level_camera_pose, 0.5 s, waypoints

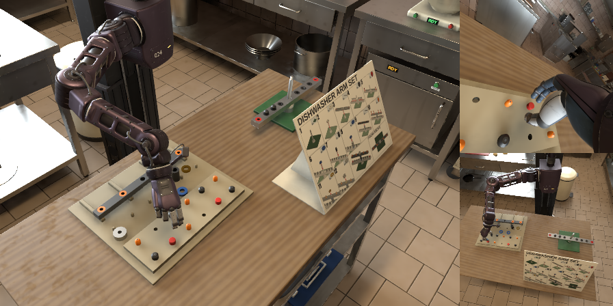R -130 831 653, 1 100 -2, 35 -3 -94, 29, tips 12 19 104, 20 60 106, 5 60 105, -8 34 55, -18 33 50. Base. Camera 913, 1 68 73, 100 -1 0
R467708413501600498535497406029t500500500i500500500m500500500r500500500l500500500 B500500500

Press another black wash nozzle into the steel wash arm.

R456716394501600496529496404029m500501499
